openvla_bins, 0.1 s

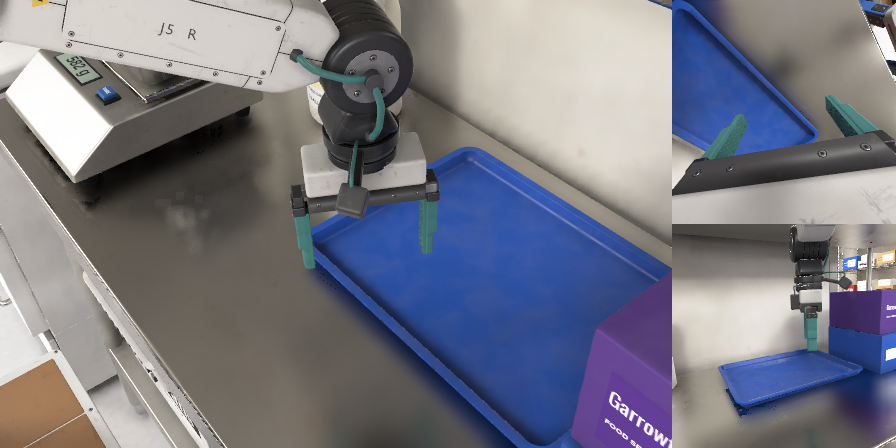R 32 23 795, 7 74 67, -99 12 -4, 110. Camera 1607, -7 -74 -67

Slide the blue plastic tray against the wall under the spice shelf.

130 140 135 130 152 150 255
